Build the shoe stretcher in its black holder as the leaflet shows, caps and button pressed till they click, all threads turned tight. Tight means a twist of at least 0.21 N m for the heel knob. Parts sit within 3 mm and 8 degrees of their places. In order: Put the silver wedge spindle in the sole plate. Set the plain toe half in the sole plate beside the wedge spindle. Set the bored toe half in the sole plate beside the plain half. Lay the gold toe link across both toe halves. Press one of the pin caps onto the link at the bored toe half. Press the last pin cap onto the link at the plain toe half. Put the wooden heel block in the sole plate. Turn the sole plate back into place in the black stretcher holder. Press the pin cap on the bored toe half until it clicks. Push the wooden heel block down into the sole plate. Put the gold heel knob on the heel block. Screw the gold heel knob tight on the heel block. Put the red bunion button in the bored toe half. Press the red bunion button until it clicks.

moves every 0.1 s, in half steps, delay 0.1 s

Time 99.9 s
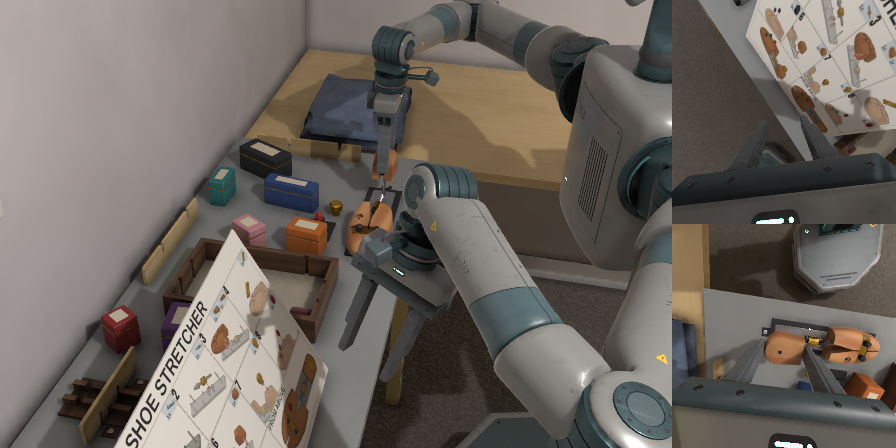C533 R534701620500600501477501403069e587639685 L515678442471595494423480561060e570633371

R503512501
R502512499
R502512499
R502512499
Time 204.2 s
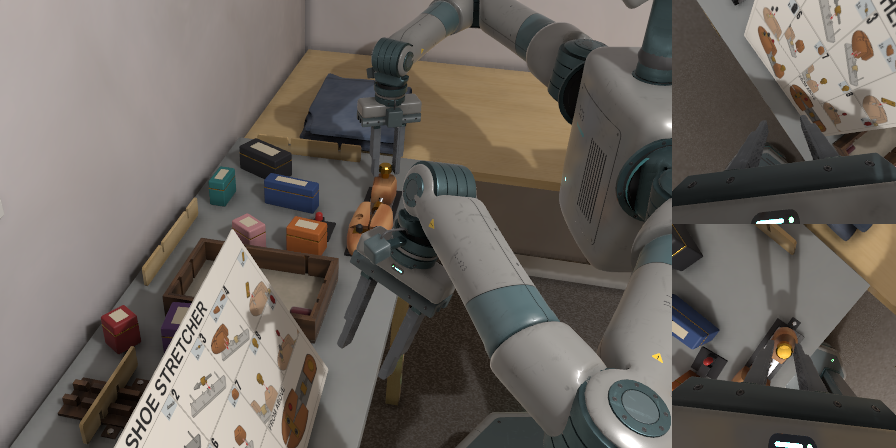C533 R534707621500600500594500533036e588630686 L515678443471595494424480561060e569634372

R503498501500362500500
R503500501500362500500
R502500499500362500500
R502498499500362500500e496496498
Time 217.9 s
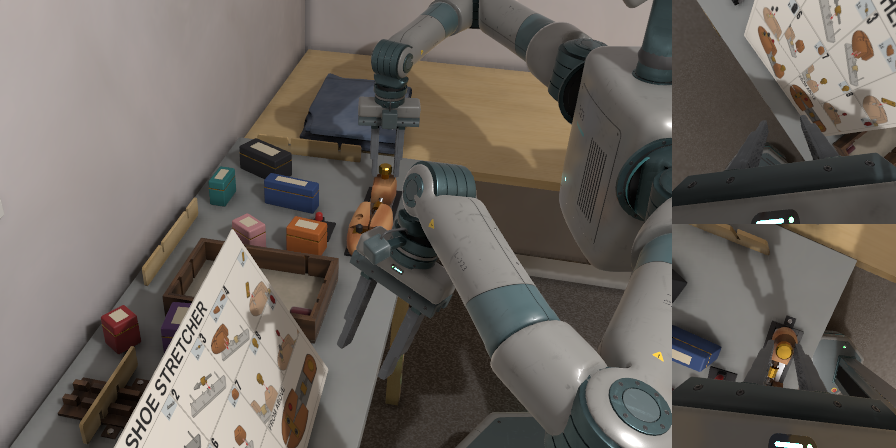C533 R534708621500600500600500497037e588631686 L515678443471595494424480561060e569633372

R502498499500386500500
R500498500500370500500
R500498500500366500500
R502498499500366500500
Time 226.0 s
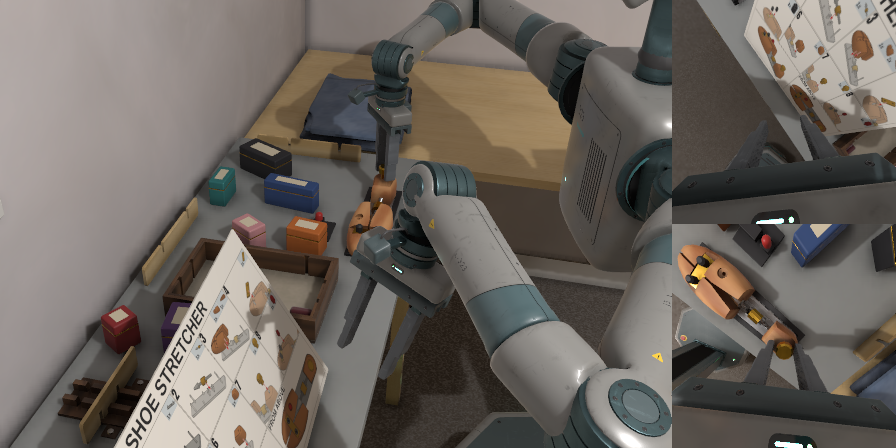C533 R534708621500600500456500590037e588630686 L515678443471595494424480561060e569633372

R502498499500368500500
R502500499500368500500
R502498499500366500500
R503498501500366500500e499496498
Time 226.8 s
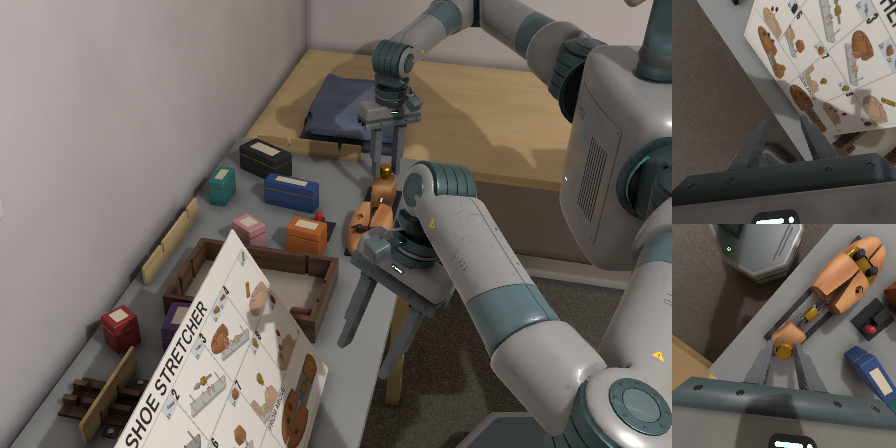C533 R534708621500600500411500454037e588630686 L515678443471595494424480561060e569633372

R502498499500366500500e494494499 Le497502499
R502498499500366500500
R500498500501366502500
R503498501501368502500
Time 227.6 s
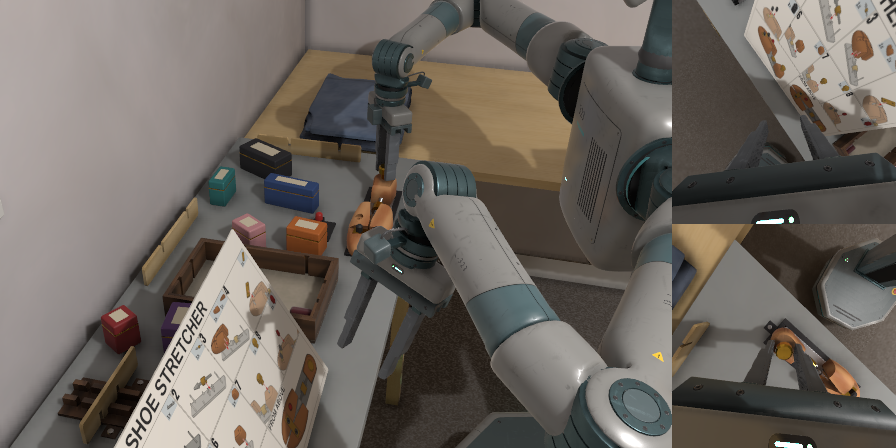C533 R534708621500600500541500409037e588630686 L515678443471595494424480561060e569633372

R502498499500496500500
hold
R502498499500500500463
hold
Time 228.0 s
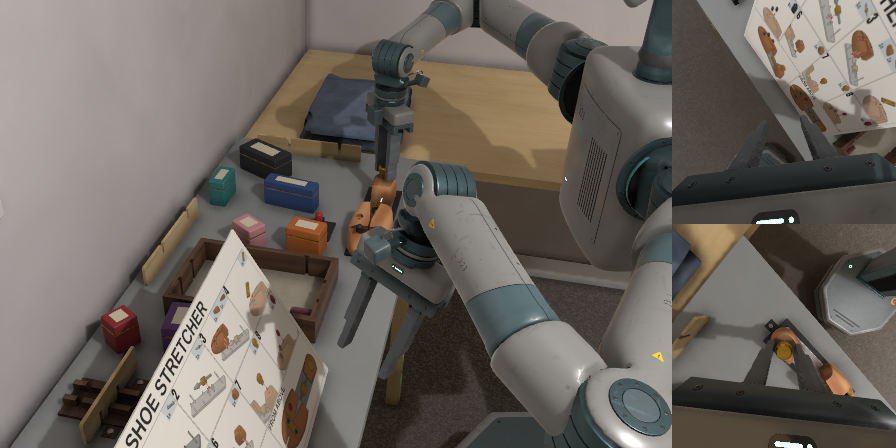C533 R534708621500600500542500409029e588630686 L515678443471595494424480561060e569633372

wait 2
R502498499500502500500
R502498499500534500500
R502500499500576500500e496496498
R502500499500610500500
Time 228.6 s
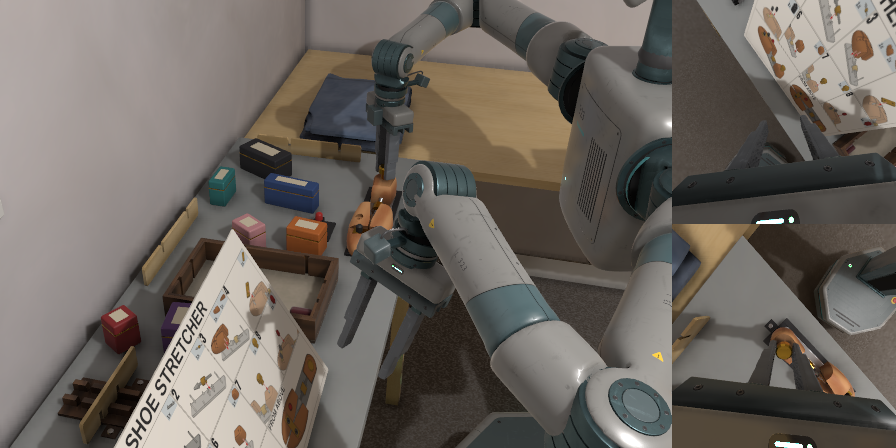C533 R534708621500600500538500408029e588630686 L515678443471595494424480561060e569633372

R502500499500622500500
R502500499500626500500
R502500499500626500500e498498497
R502500499500626500500
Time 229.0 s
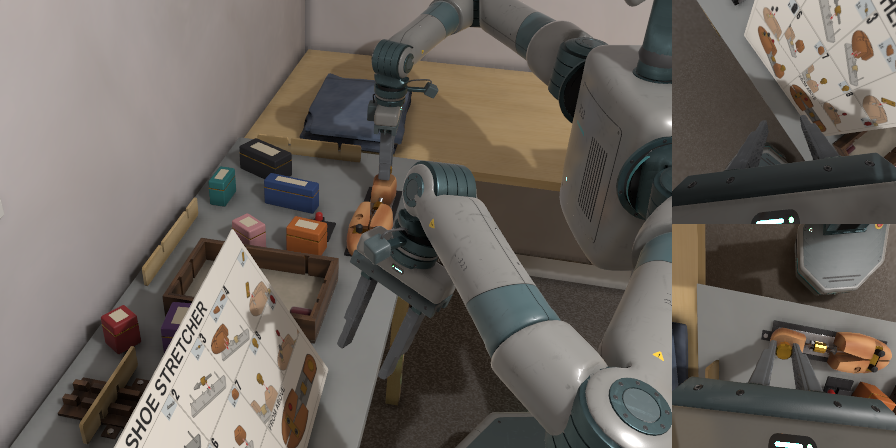C533 R534708621500600500472500404029e588630686 L515678443471595494424480561060e569633372

R502500499500626500500
R502500499500626500500
R502500499500626500500
R502500499500626500500e497498499 Le497500499
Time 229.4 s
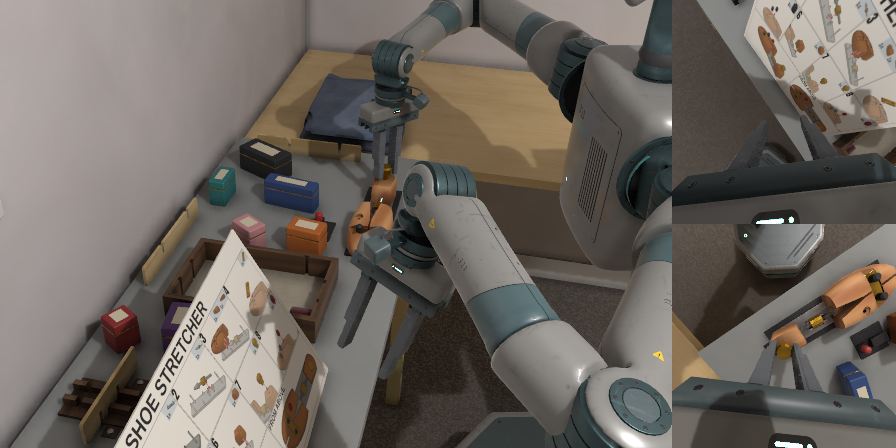C533 R534708621500600500414500450029e588630686 L515678443471595494424480561060e569633372

R503500501500628500500
R503500501500628500500
R503500501500626500500
R502500499500626500500
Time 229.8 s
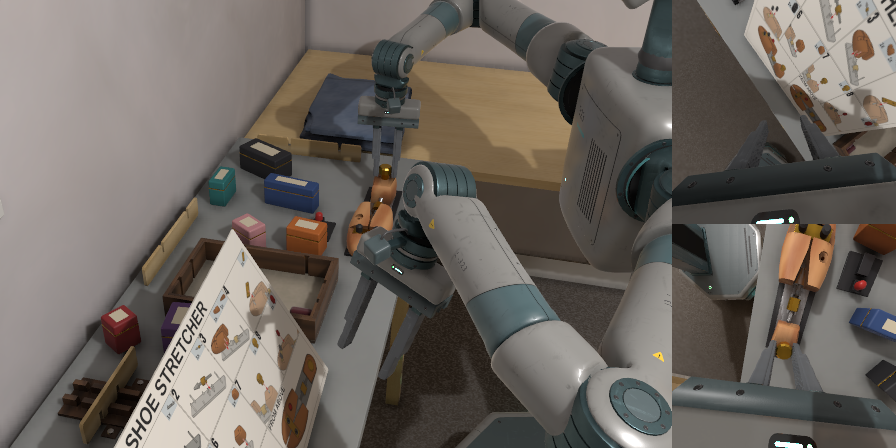C533 R534708621500600500403500523029e588630686 L515679443471595494424480561060e569633372

R502500499500626500500e496498498
R502500499500628500500
R502500499500626500500
R502500499500626500500
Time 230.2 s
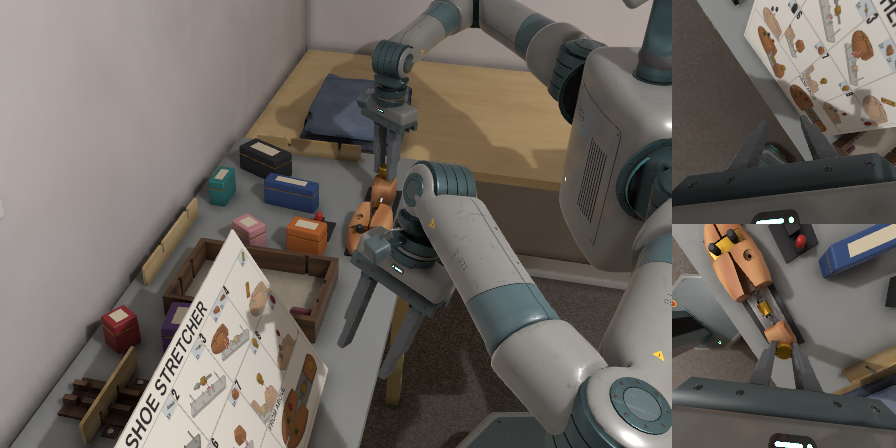C533 R534708621500600500445500584029e588630686 L515678443471595494424480561060e569633372

R503500501500624500500
R503500501500610500500e499498498
R503500501500586500500 Le497508502
R502500499500560500500
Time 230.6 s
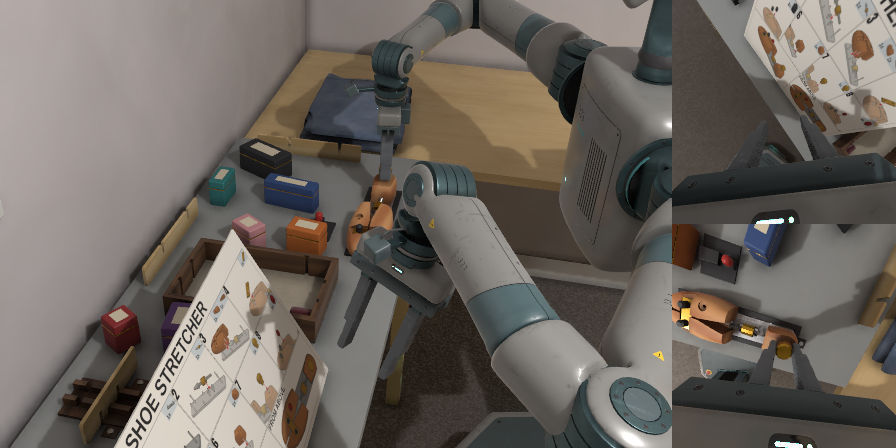C533 R534708621500600500515500599029e588631686 L515678443471595494424480561060e569633372

R502500499500538500500e497500499
R502500499500526500500
R502500499500520500500
R502500499500520500500
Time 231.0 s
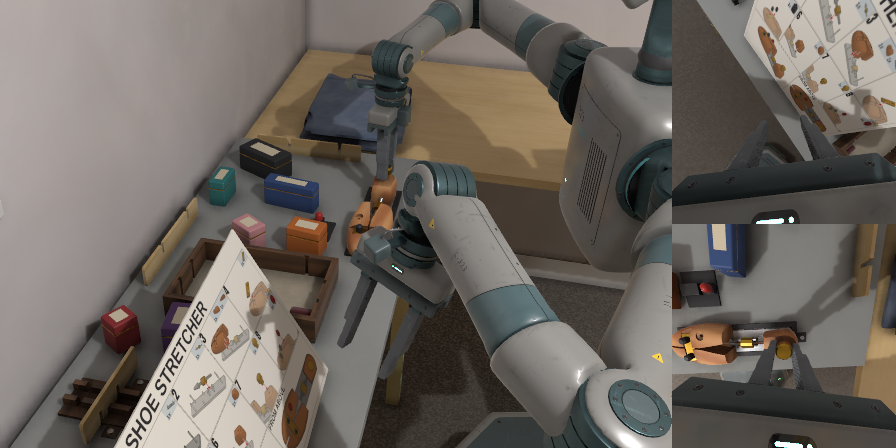C533 R534708621500600500543500590029e588630686 L515678443470595494424480561060e569633372

R502500499500520500500
R502500499500530500500
R502500499500542500500
R502500499500554500500
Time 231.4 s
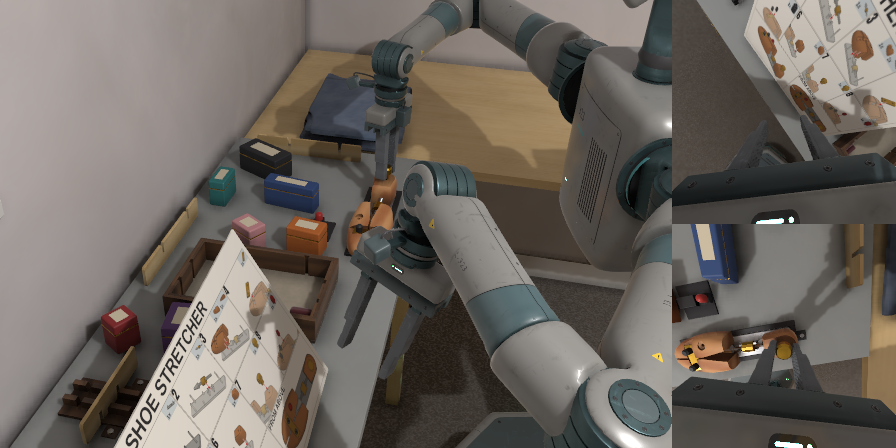C533 R534708621500600500555500584029e588630686 L515678443471595494424480561060e569633372

R502500499500558500500
R502500499500550500500
R502498499500498500500
hold
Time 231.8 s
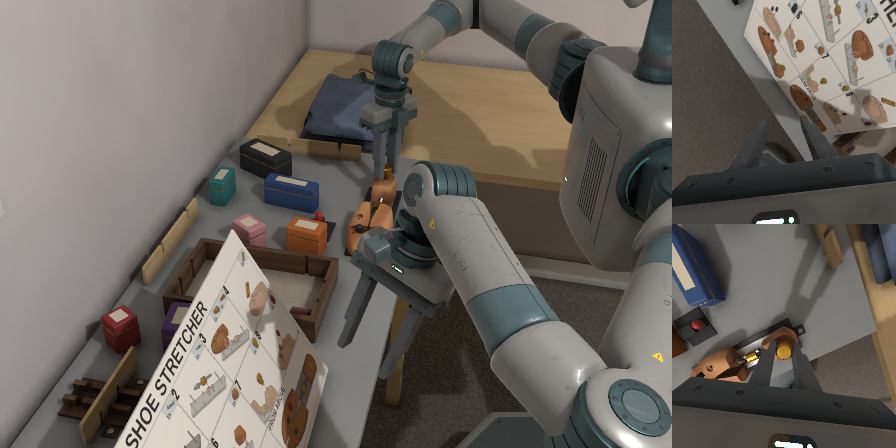C533 R534708621500600500578500563029e588631686 L515678443471595494424480561060e569633372

hold
hold
hold
R502498499500508500500
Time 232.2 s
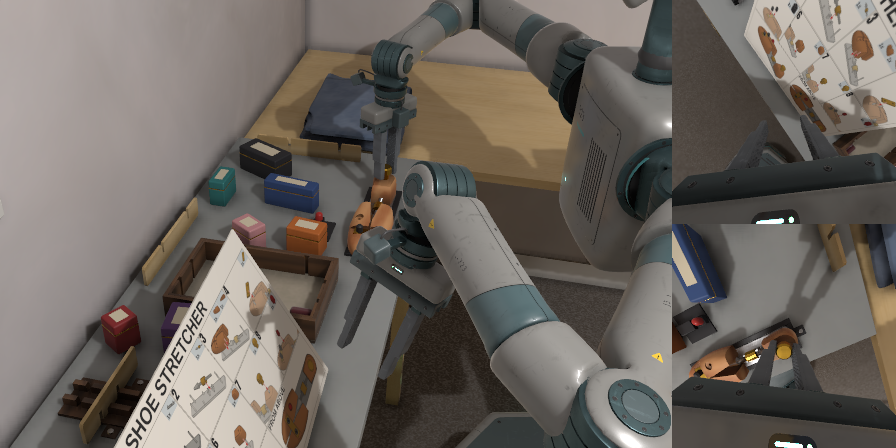C533 R534708621500600500573500569029e588631686 L515678443471595494424480561060e569633372

R502498499500516500500
R502498499500518500500
hold
hold
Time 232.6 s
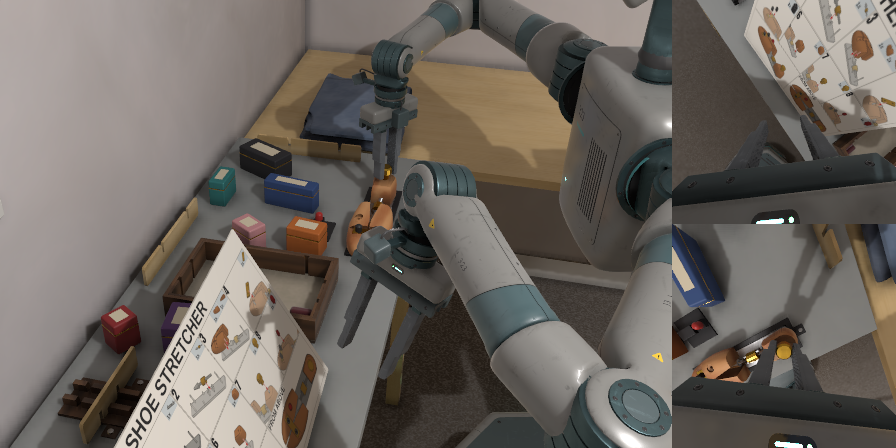C533 R534708621500600500577500564029e588631686 L515678443471595494424480561060e569633372

hold
R500500500500502500510
R501500502500502500508
R503500501
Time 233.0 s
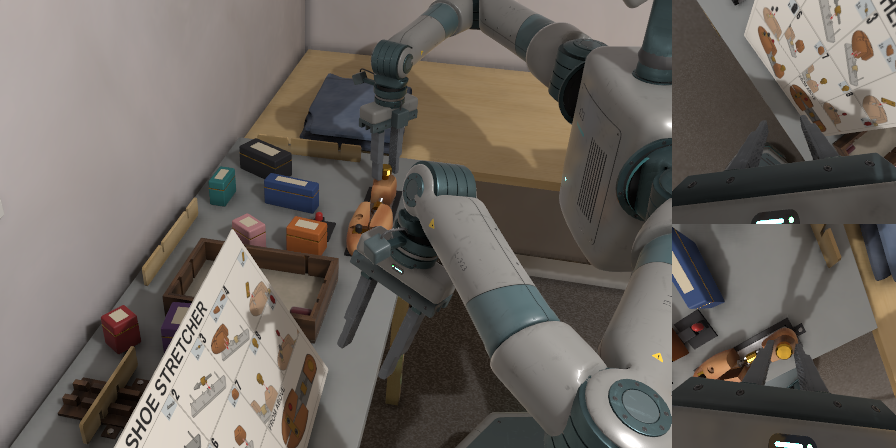C533 R534708621500600500578500563039e588631686 L515678443471595494424480561060e569633372

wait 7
R502500499
hold
hold
hold
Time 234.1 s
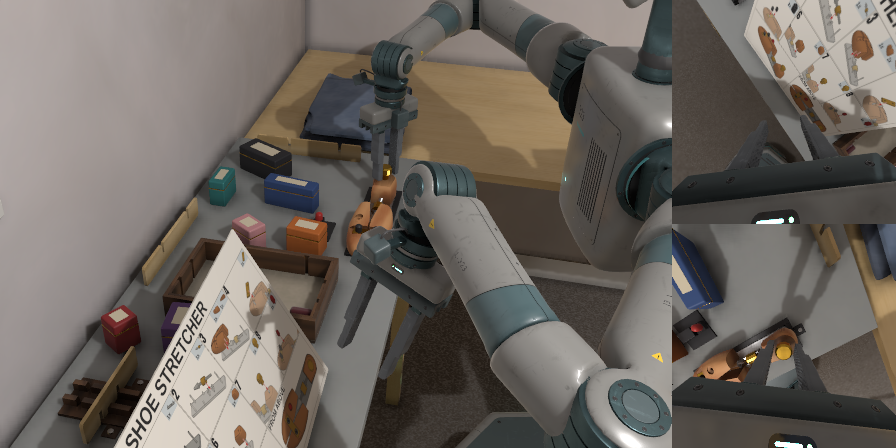C533 R534709621501600500578500563037e588631686 L515678443471595494424480561060e569633372

R503484501501500502504
R503470501
R502456499
R499452496500500500497
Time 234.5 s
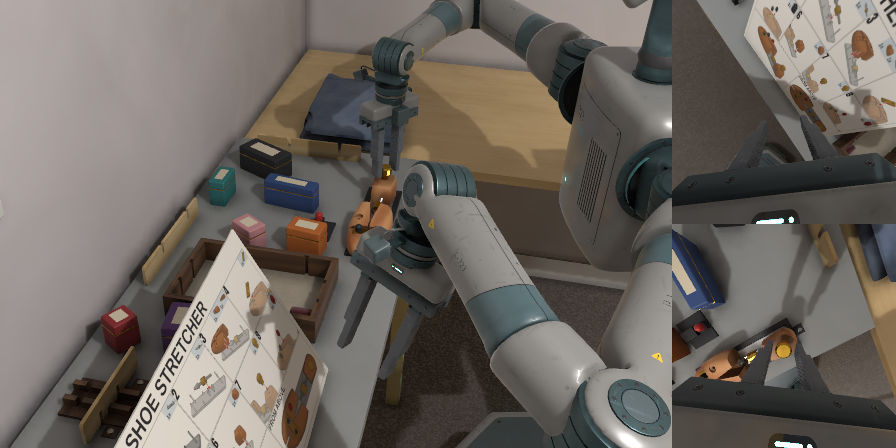C533 R534706622500600500578500563041e588631687 L515678443471595494424480561060e569633372

R483456482498494501500
R462464468499484506497
R447472456499466510500e442482479
R438476450503452515496
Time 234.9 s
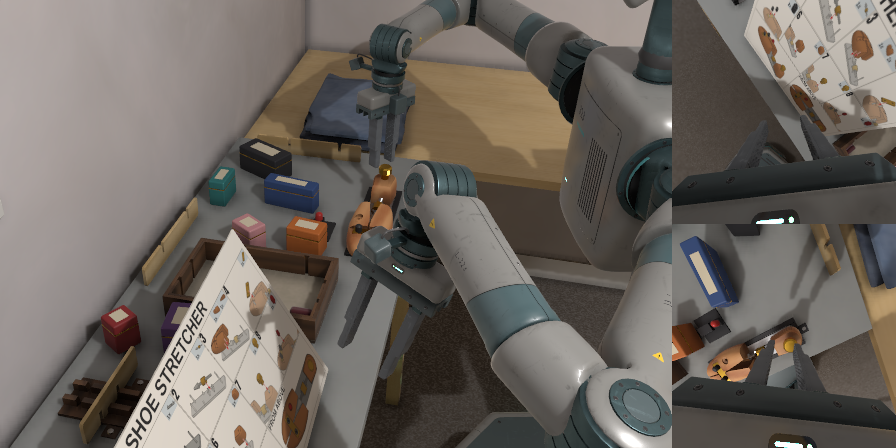C533 R531699618498600500574502567034e586629686 L515678443470595494424480561060e569633372

R437478449503442519500
R435480447505438521500
R435484447503434519500
R435490447505434518500
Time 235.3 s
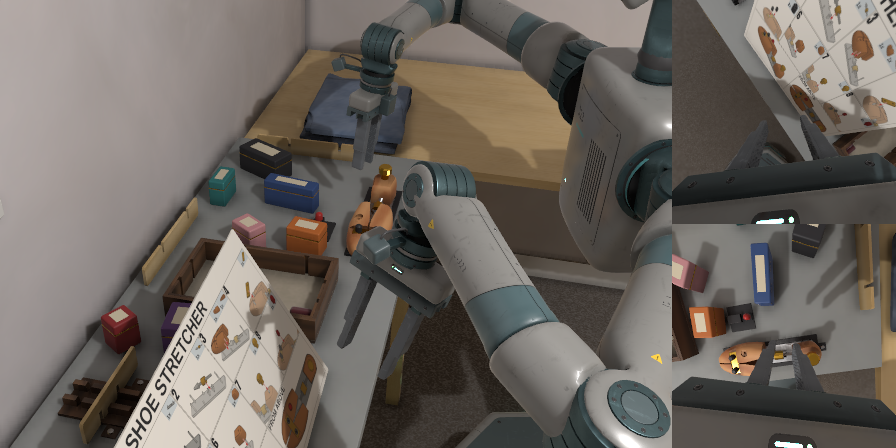C533 R519695609488599499547506588030e575626681 L515678443471595494424480561060e569634372

R433496446508434519500e443496469
R434504445508436519500e444498468
R439512449510438518500e448500470
R444518453508444516500e454508471
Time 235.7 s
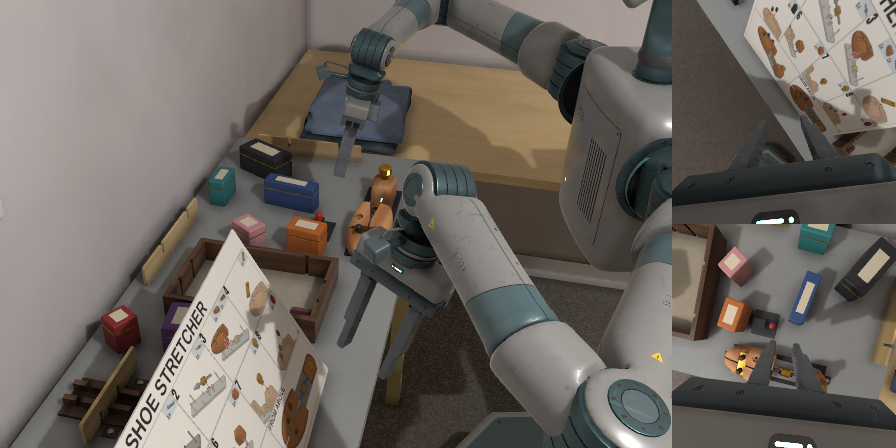C533 R507695600478598497509505599030e566626676 L515678443471595494424480561060e569633372

R449526460507456514500e455512470
R455534462505470511500e459514472
R468534474503484508500
R483530485
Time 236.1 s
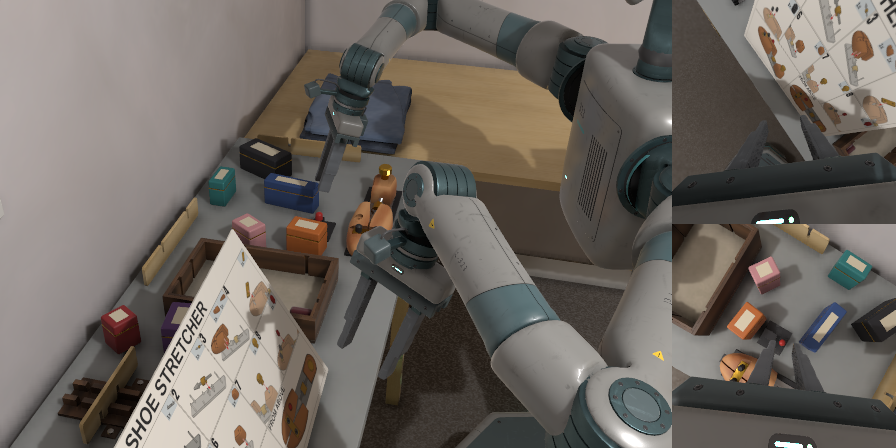C533 R498700593472596495483500599030e558627671 L515678443471595494424480561060e569633372

R494516494
R502508499
R503502501500500500500
hold
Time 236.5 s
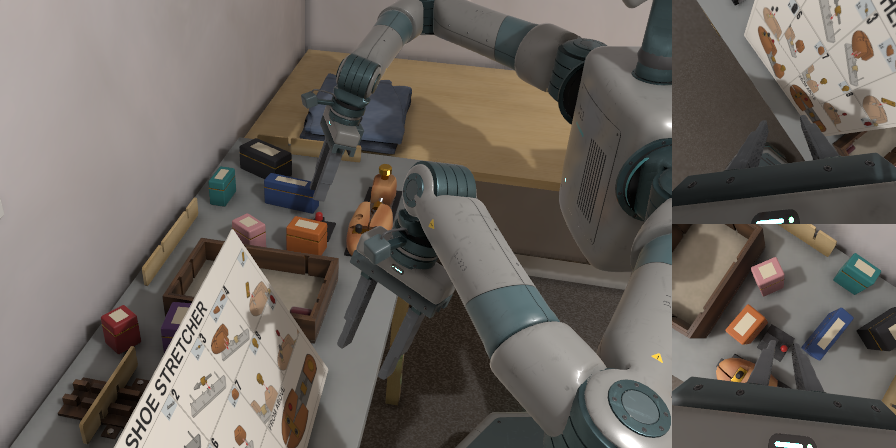C533 R497704592471596495482500598030e556629670 L515678443471595494424480561060e569633372

hold
hold
hold
R501514502
R501532504
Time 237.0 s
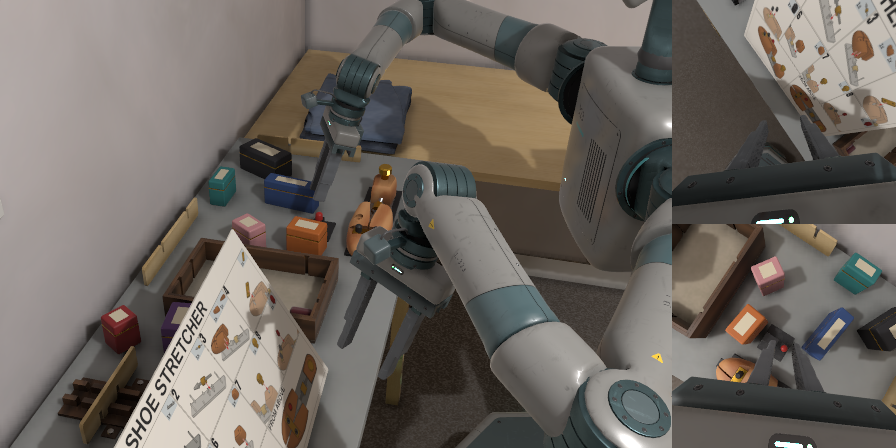C533 R497704592471596495481500598030e556629670 L515678443471595494424480561060e569633372

R501548504
R499548503498500501500
R501544502
R501536502
